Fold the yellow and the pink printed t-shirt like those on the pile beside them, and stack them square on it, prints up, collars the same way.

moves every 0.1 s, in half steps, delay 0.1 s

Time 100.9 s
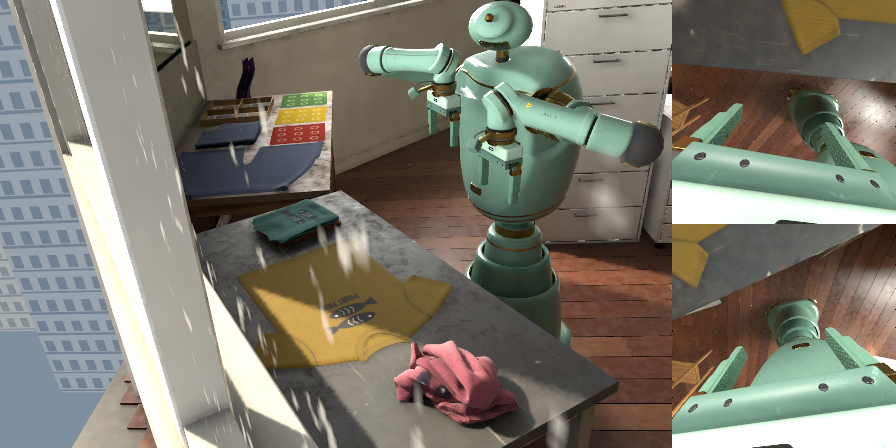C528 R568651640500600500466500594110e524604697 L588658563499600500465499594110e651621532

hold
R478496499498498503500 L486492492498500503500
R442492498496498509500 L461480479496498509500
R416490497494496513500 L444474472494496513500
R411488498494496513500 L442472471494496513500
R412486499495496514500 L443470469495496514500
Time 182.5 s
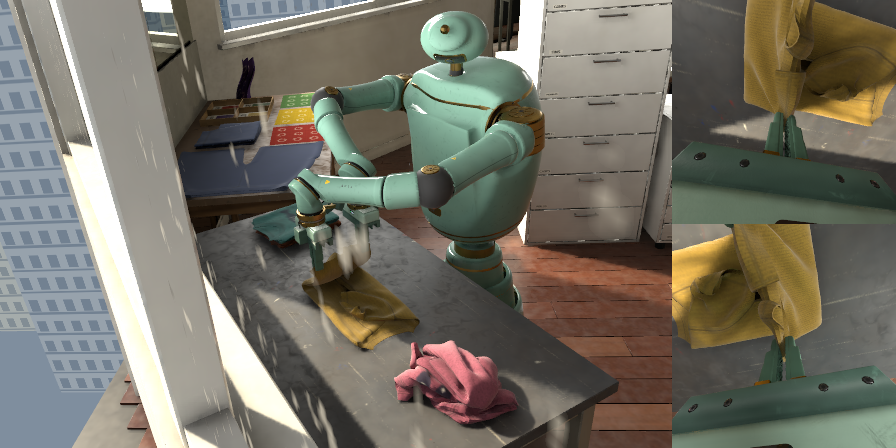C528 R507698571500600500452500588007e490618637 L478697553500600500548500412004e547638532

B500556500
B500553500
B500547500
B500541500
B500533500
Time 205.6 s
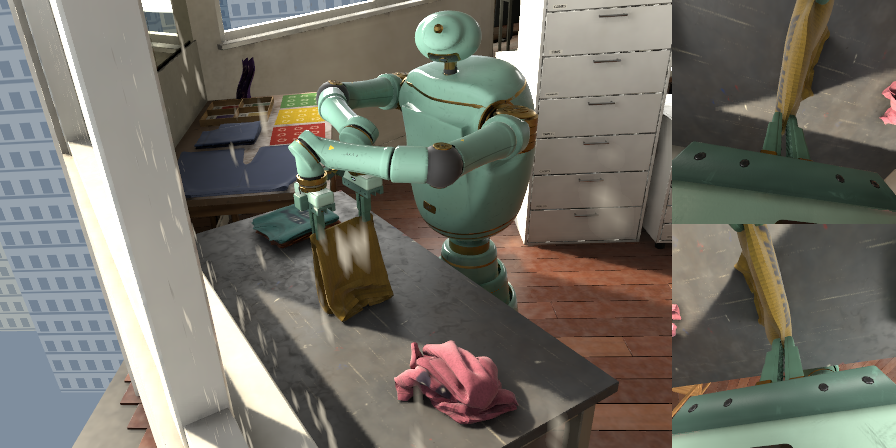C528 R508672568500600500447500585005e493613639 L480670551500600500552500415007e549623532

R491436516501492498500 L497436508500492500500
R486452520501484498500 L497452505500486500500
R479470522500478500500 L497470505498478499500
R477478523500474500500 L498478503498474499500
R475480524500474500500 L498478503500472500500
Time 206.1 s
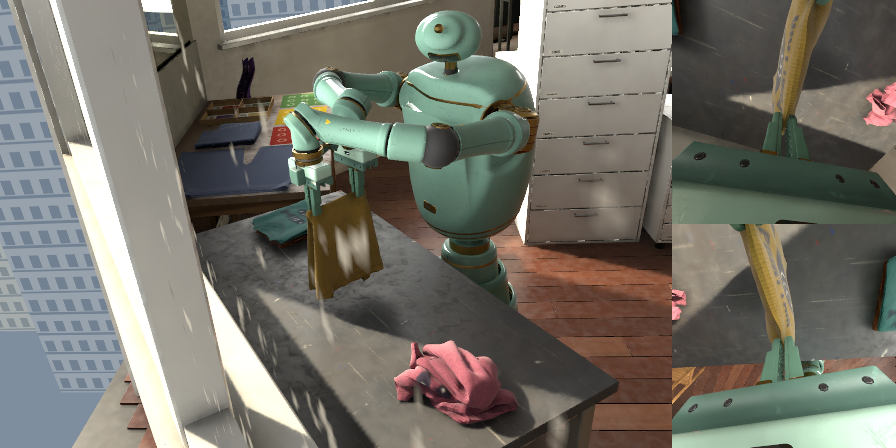C528 R504658573500600500437500578005e490606644 L479656552500600500562500422007e548614535

R477480525500474500500 L499478504500472500500
R475478524502472501500 L499478504500474500500
R475478524502472501500 L499478504500474500500
R477478523500474500500 L498478503500474500500
R475478524500474500500 L499478504500474500500
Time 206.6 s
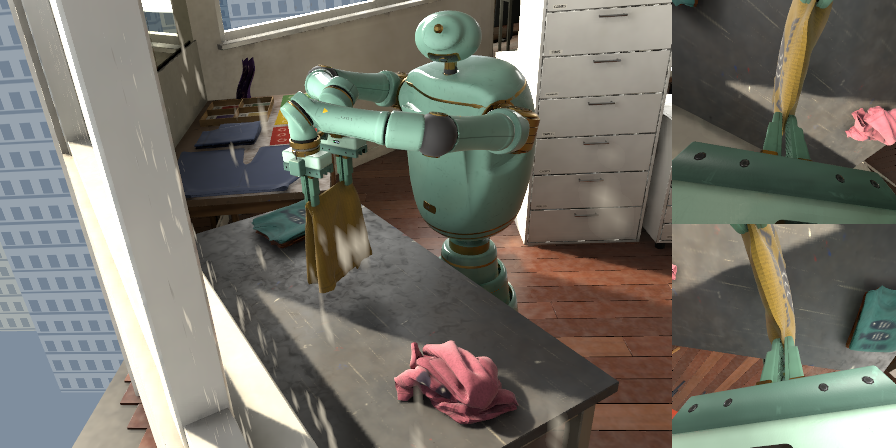C528 R497652579500600500420500560005e486605650 L478651553500600500580500440007e548608537

R475480524500474500500 L498478506499474502500
R475486521500474503500 L499486509499474502500
R474492516500474503500 L501492513500474503500
R472494512500472503500 L501494516499474504500
R472496512499474504500 L501496516499474504500
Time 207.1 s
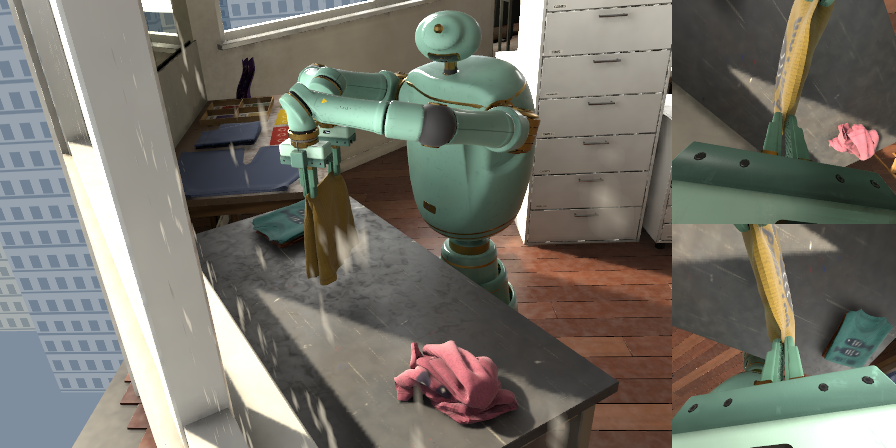C528 R490648585499600500408499538004e482606656 L477647555499600500592501461007e548604539

R472496515499474504500 L501494516499474504500
R472494515499472504500 L501494516499472504500e505482503
R471494514501472506500 L501494516500472503500e507482505
R472494512501474506500 L501494516500474503500e507484505
R472494512499474504500 L503496517499474504500
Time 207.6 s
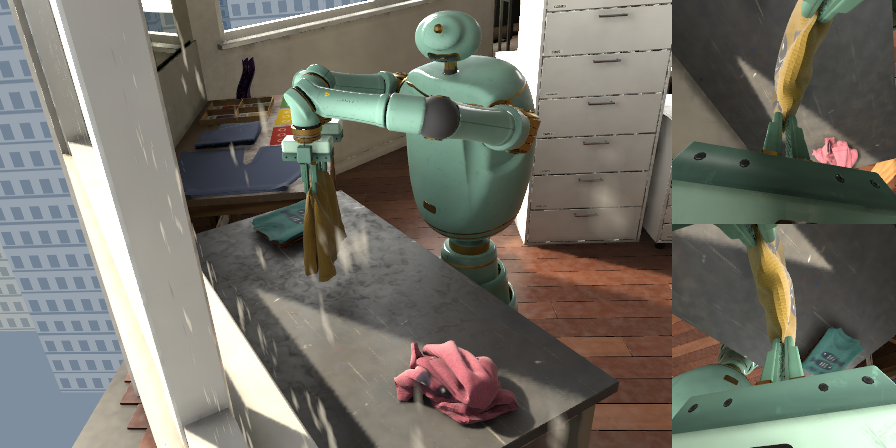C528 R482647588496600499401496514004e479608659 L477645559495600499599504486007e549600540

R471496514499474504500 L501494516499474504500
R472494515499474504500 L501492516499474504500
R474494513499472504500 L501494516499474504500
R472494512499472504500 L502494514500474503500
R472496512499474504500 L501496516500474503500
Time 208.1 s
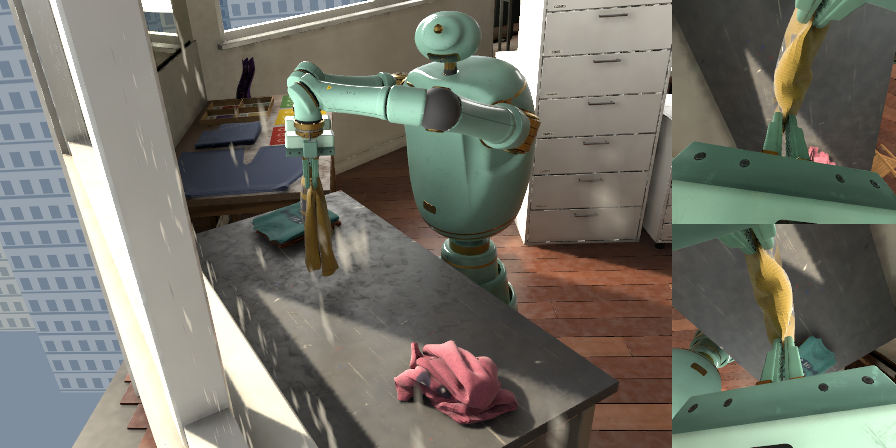C528 R474646592492600497401492489004e476611663 L477644563492600497599508511006e550597541

R474496513499474504500 L501494516499474504500
R474494513499474504500 L501494516499472504500
R474494513499474504500 L501494516499474504500
R472494512499474504500 L501494516499474504500
R471494514499472504500 L502494514500474503500
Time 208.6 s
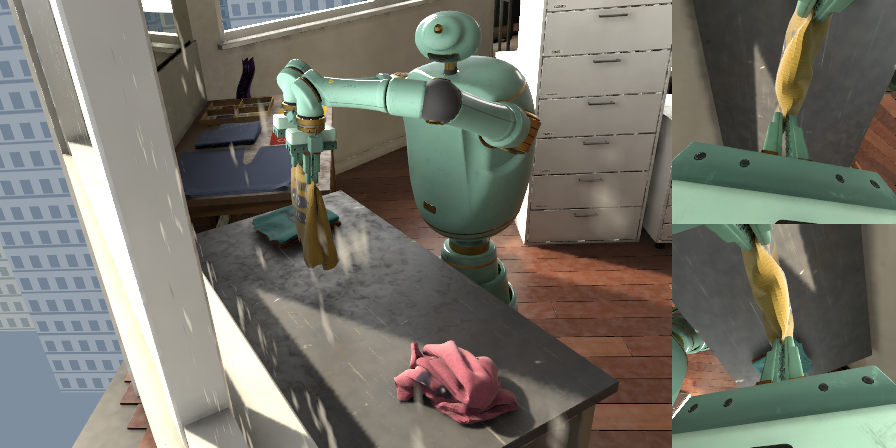C528 R466645595490599494407489465004e474615666 L477643567489599495593512535006e550593543

R472494512501472506500 L501494516500474503500
R474496513501474506500 L501494516498474503500
R475496511499476504500e495504514 L502496514498474503500
R484496508499484502500 L503496510500484503500
hold
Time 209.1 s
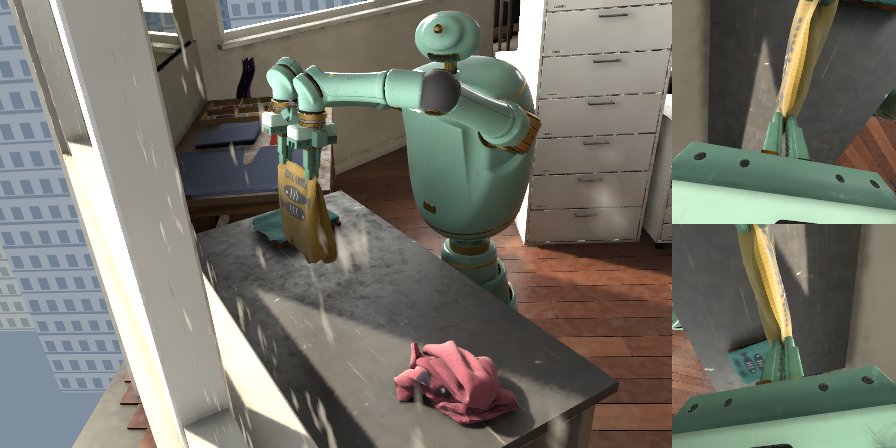C528 R459644598488599491419485443004e473618669 L477642571488599491581515557006e550589547

hold
hold
hold
hold
hold
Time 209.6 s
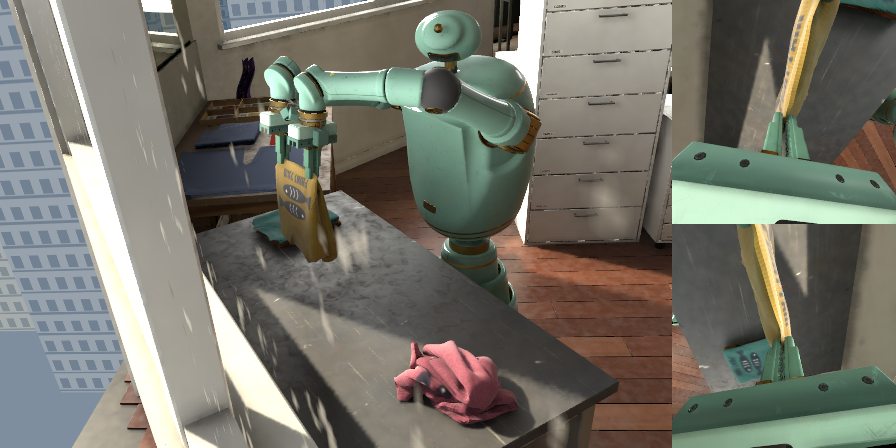C528 R458643598488599491421485441004e472618669 L478642572488599491580515559006e550588547

R502496501
hold
hold
hold
hold
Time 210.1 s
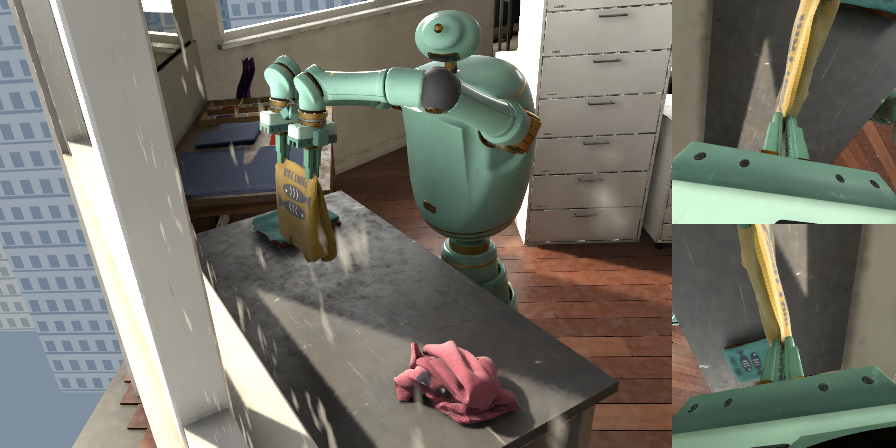C528 R458643598488599491420485441004e472617669 L478642572488599491580515559006e550588547

hold
hold
hold
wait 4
B500498500
B499491500
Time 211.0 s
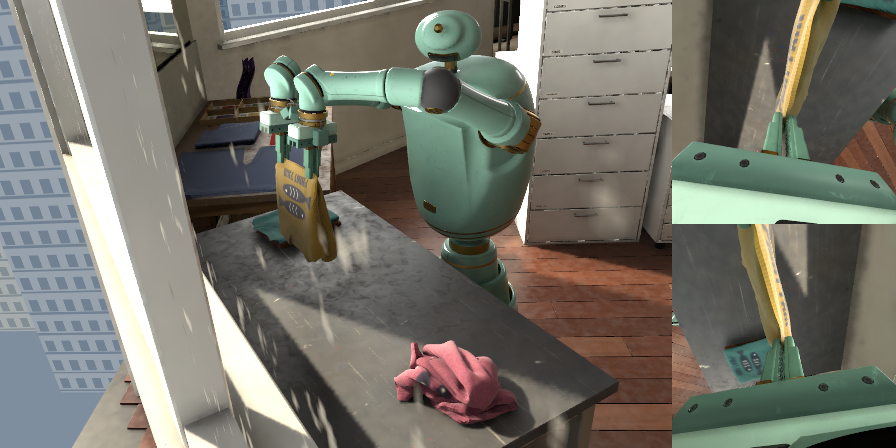C528 R458643598488599491420485441004e472617669 L478642572488599491580515559006e550588547

B498481500
B497471500
B496463500
B496456500
B496450500
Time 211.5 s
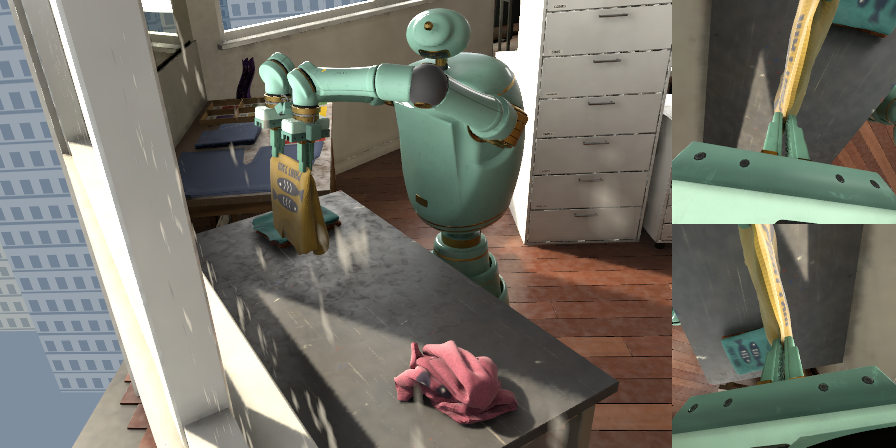C528 R452643612488599491420485441004e468617680 L472642585488599491580515558006e546588558

B495447501
B494445501
B494445500
B495447500
B496451500
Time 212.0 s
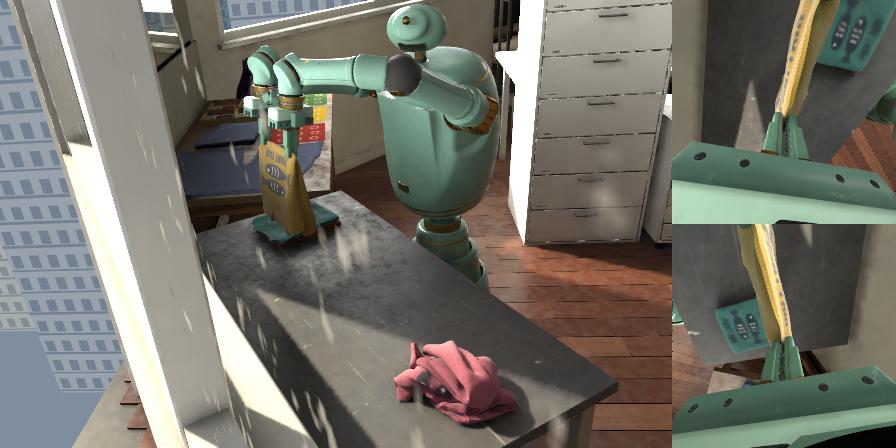C528 R441643638488599491421485441004e457617707 L461642612488599491580515559006e535588584

B496456500
B496463500
B497472500
R504498498 B498482500
hold
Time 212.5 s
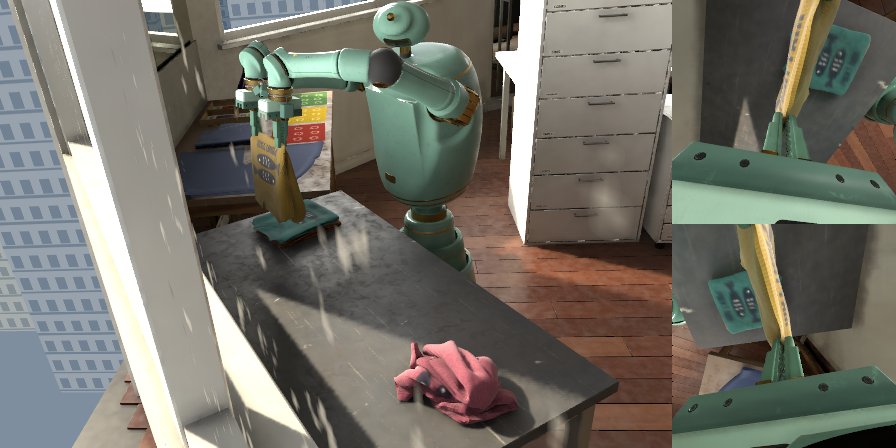C528 R433643657488599491421485441004e448617727 L453642630488599491580515559006e526588604

hold
hold
hold
hold
hold
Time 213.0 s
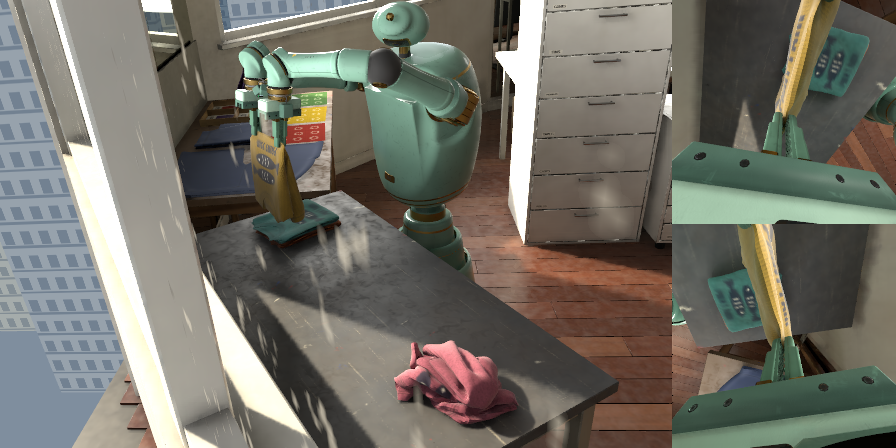C528 R433643657488599491421485441004e447617728 L453642631488599491580515559006e526588606

hold
hold
hold
hold
hold
hold
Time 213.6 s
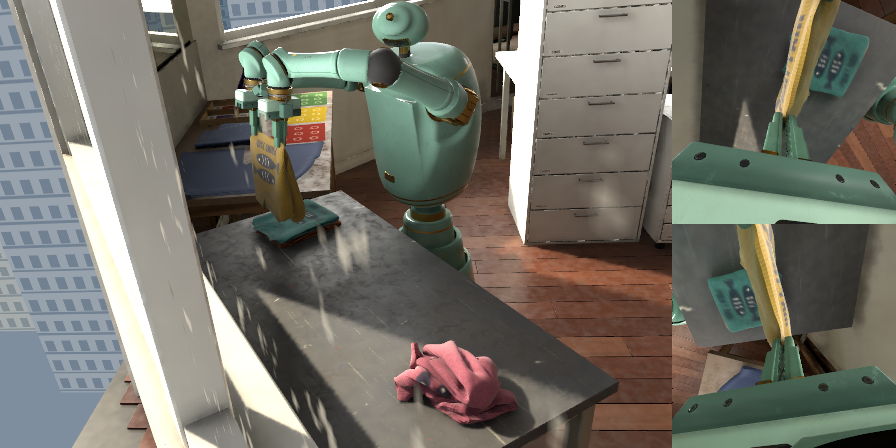C528 R433643657488599491421485441004e447617728 L453642631488599491580515559006e526588606

hold
hold
hold
R485504494498500503500 L485504494498500503500
R469508488495500507500 L469508488495500507500
R462512485494500508500 L460512487494500508500
